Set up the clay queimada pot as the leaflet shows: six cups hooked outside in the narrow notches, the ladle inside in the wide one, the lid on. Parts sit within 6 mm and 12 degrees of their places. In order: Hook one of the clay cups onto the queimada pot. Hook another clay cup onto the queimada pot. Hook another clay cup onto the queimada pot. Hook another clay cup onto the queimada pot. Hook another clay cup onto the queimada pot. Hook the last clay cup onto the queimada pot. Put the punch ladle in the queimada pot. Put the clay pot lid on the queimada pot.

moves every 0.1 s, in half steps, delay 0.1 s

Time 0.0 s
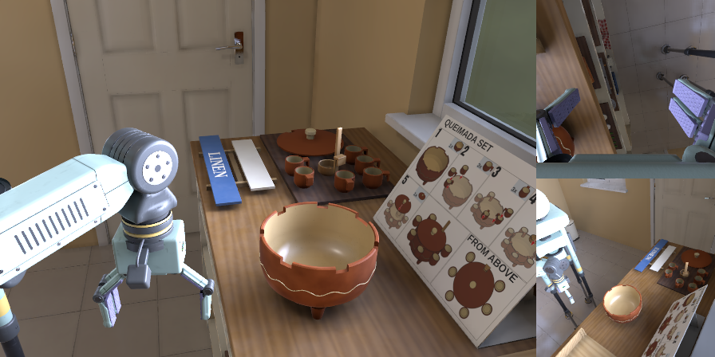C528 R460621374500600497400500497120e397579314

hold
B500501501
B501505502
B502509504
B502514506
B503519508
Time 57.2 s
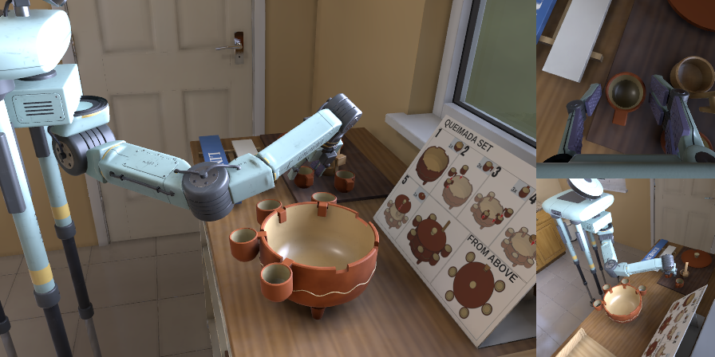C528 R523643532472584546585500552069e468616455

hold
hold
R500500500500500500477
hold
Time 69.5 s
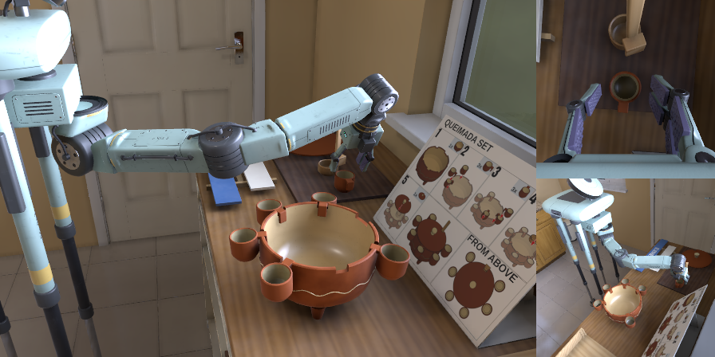C528 R551634525487590541595500531070e476602473

R497536506
R498530505
R498526505
R497520504
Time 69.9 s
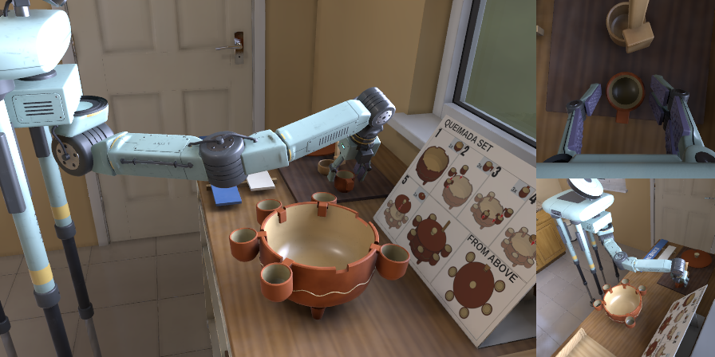C528 R550642527487590541595500531070e476606471

R499510503
hold
R500500500500500500477
hold
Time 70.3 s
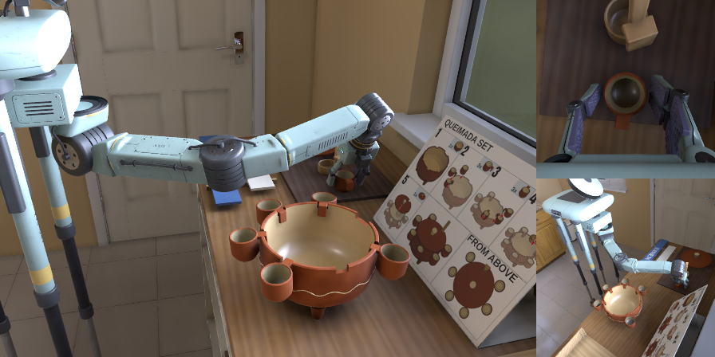C528 R550644527487590541595500531070e476606471

hold
hold
hold
hold
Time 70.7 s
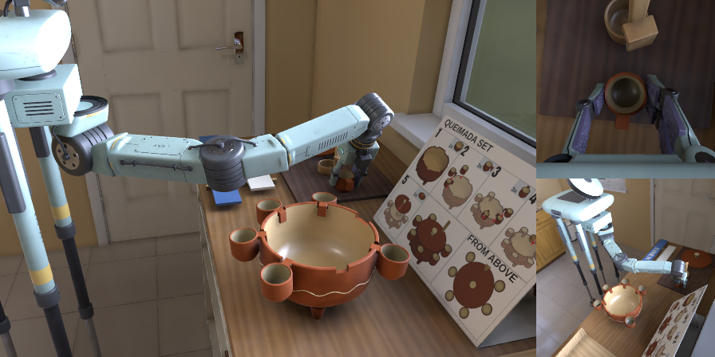C528 R550644527487590541595500531053e476606471

hold
hold
R500500500500500500492
hold
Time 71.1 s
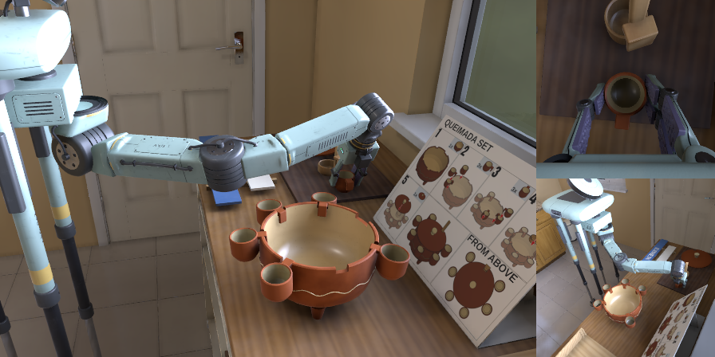C528 R550644527487590541595500531053e476606471

hold
hold
hold
R500478500
R501456497
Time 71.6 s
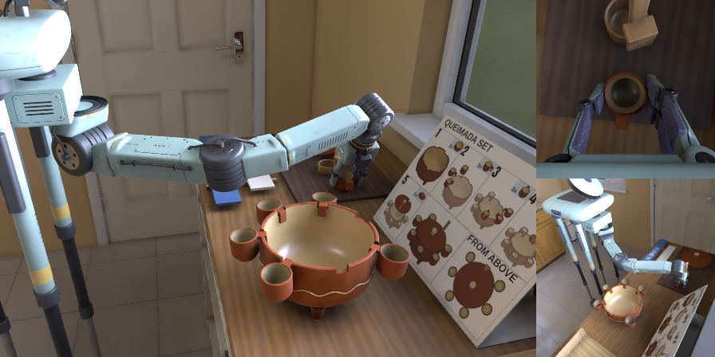C528 R550643527487590541595500531052e476606471

R499444489500508500500
R497444479500516500500
R497450465500526500500
R494458457500534500500
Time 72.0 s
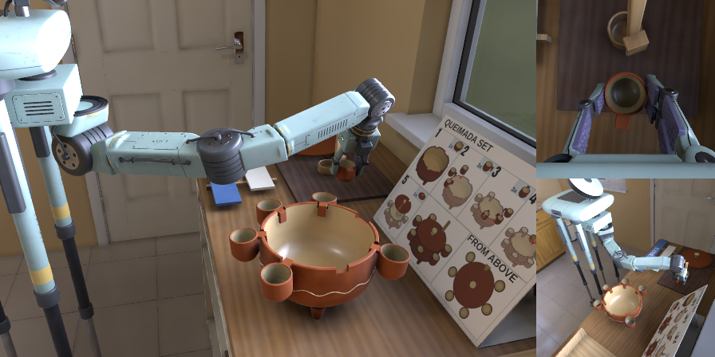C528 R550632524490590542597500523052e473600467

R494462453500538500500
R496462452500538500500
R496464452501538502500
R494466453503538501500
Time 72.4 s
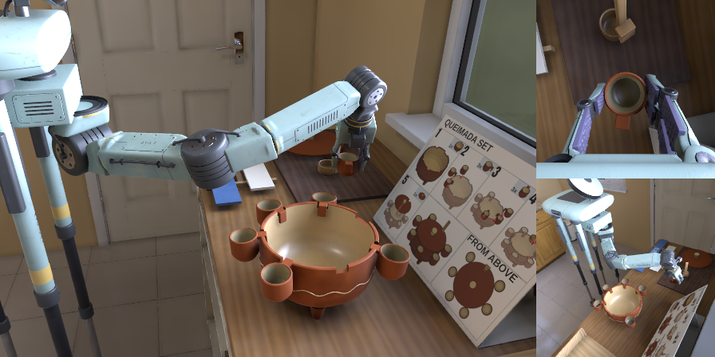C528 R549623514503591542600500495052e467597455

R493468451500536500500
R494468448500536500500
R494470448500538500500
R496472447500538500500
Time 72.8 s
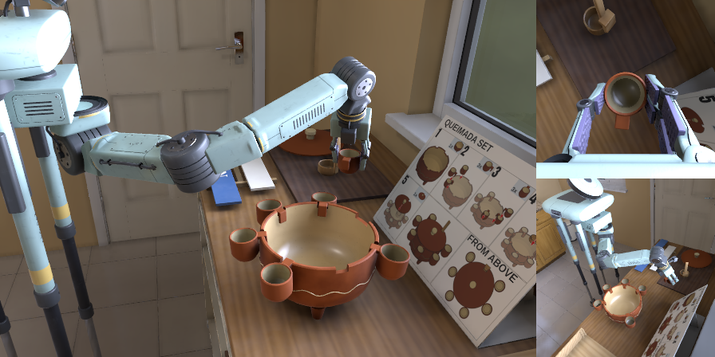C528 R547616503514590540594500467052e460593445

R495474446500538500500
R494476448500538500500
R493478447500538500500
R493478447500536500500
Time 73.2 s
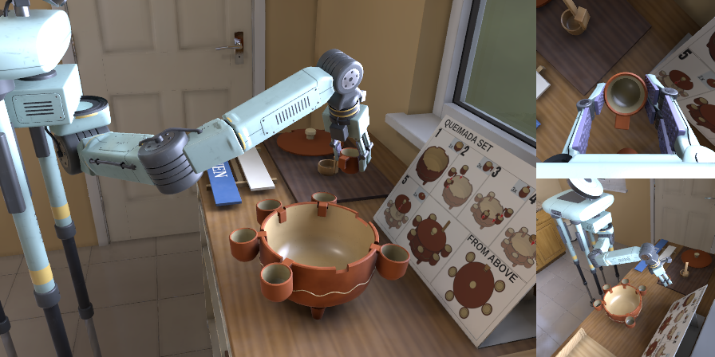C528 R546611491526590534580500440052e452589438

R494482444500536500500
R494484444500538500500
R494484444500538500500
R493486442500538500500
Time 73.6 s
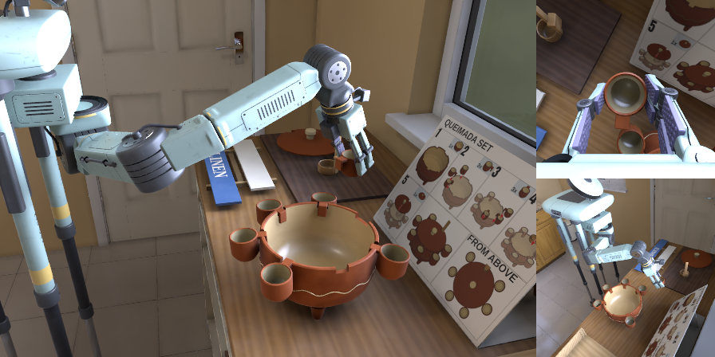C528 R545607479535590526560500420052e445586433

R492488440500538500500
R493490442500538500500
R493492442498538501500
R492492440498538501500
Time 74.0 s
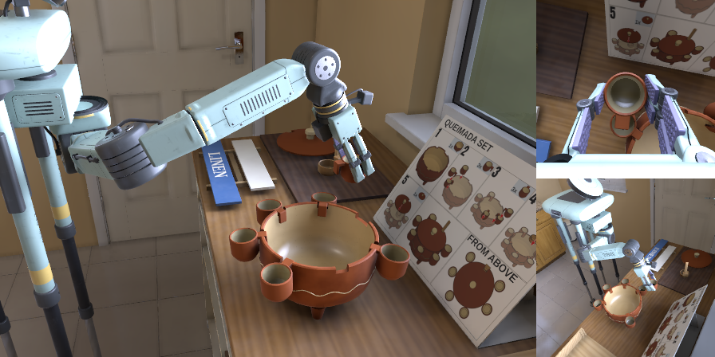C528 R543605466541590515535500406052e438582429

R492494440500538500500
R493498438500540500500
R491498439500538500500e480494493
R492498440500536500500
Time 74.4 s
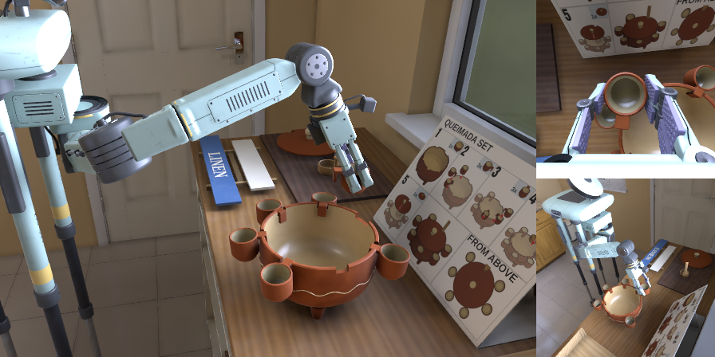C528 R542604453543590503506500400052e433579428

R491500439500538500500
R491500439498538501500
R490500437497538499500e491494496
R491498439499538498500e499510494
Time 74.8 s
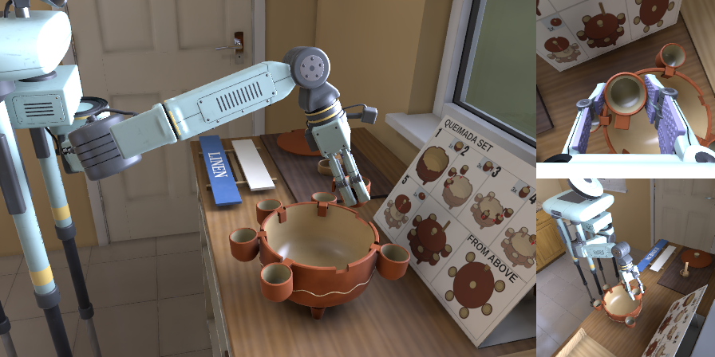C528 R540604439542590490477500403052e430578427

R492500440500538500500e503510496
R492500440500538500500
R491500439498538501500
R490500437498538501500
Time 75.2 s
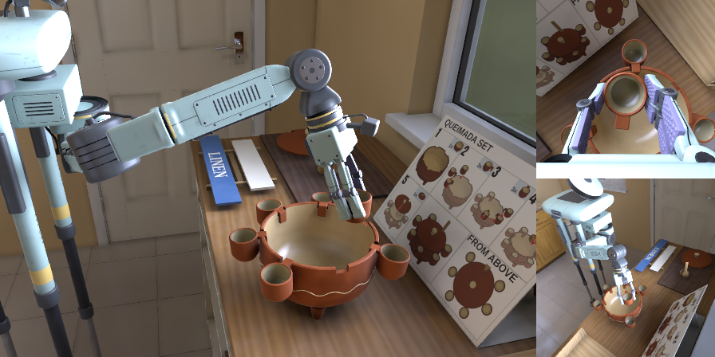C528 R538604426537590478450500413052e430578427

R491498439500538500500
R491498439499538498500
R492500440497538499500
R492504445498538501500
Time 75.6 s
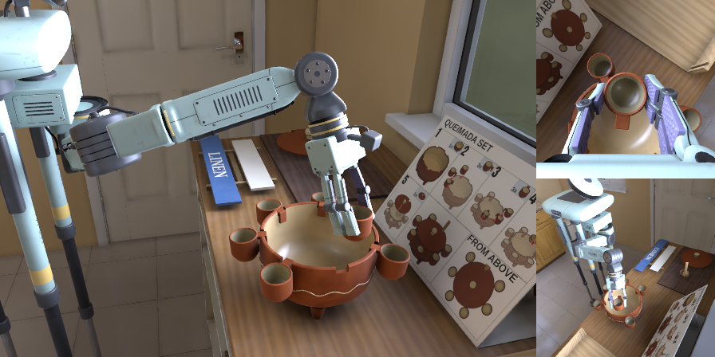C528 R536604412530590469427500431052e432576428

R491508448500538500500
R490512449500538500500
R492522454499532498500
R494534457497526499500
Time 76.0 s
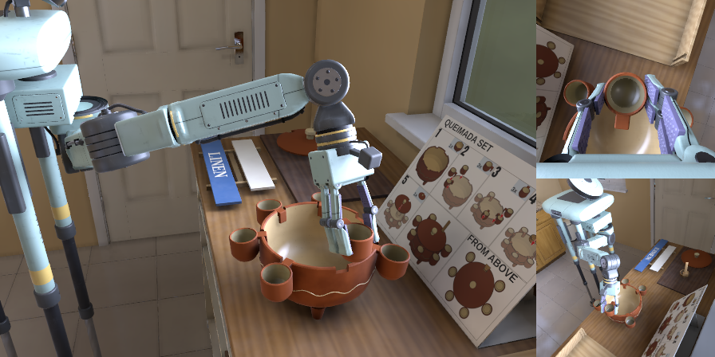C528 R534606400520590462411500454052e436577430

R496544468498514501500
R498542485500504500500
R497526495
hold
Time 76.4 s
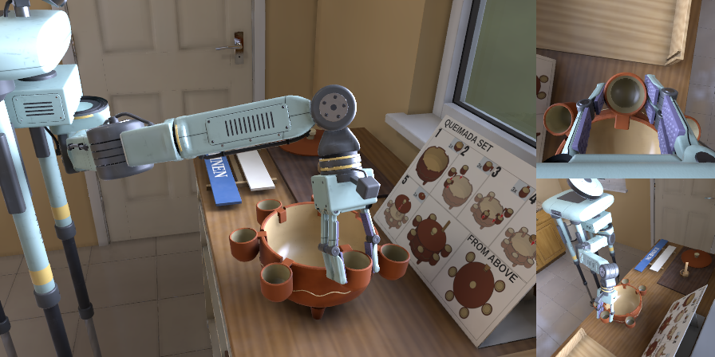C528 R533615395516590459407500463052e436581428

hold
hold
hold
R499504503
R498508505
